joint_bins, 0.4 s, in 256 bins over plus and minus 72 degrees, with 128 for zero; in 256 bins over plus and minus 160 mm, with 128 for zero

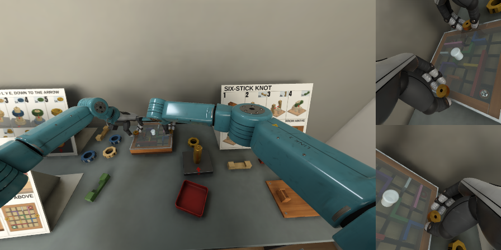R joints 91 5 -90 64 44 -85 91, 648 -46 61, 0 -1 -100, 89 -46 1, 26, tips 16 26 124, 24 66 125, 7 68 125. L joints 85 22 -73 56 83 -55 -19, 680 122 60, 0 1 -100, -68 73 1, 25, tips 14 -26 124, 24 -67 125, 6 -66 125. Torso joints 238. Base. Head -14 41. Camera 179 -20 500, 73 -18 -66, -24 -97 0

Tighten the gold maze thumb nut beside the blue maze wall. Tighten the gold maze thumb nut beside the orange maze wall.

126 149 130 143 143 168 64 89 128 128 128 128 128 128 128 128 128 126 127 125 150 69 110 233 86 128 129 128 128 128 128 129 127 128 129 128 128 128 128 128
